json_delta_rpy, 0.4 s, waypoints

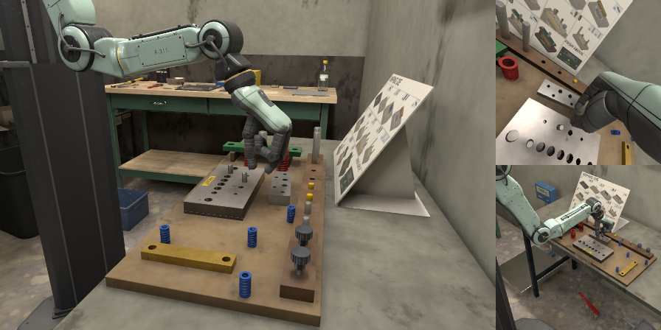R 473 407 94, -10 -14 -99, 66 73 -17, 5, tips 18 40 149, 21 76 150, 8 52 90, -13 49 80. Base. Camera 1065 107 321, -86 39 -33, 41 91 2

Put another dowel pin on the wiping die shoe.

{"arm": {"position": {"x": 93.7, "y": 18.4, "z": -3.0}, "rotation": {"roll": 6.6, "pitch": -4.9, "yaw": -23.4}, "grip": 0.07, "thumb": {"thumb_x": 1.2, "thumb_y": -2.2, "thumb_z": 0.0}, "index": {"index_x": -0.2, "index_y": -0.5, "index_z": -0.1}, "middle": {"middle_x": -0.3, "middle_y": 0.4, "middle_z": -0.6}, "ring": {"ring_x": 0.1, "ring_y": 0.0, "ring_z": -0.8}}, "base": {"forward": 0.1, "left": 0.0, "turn_left": 0.0}}
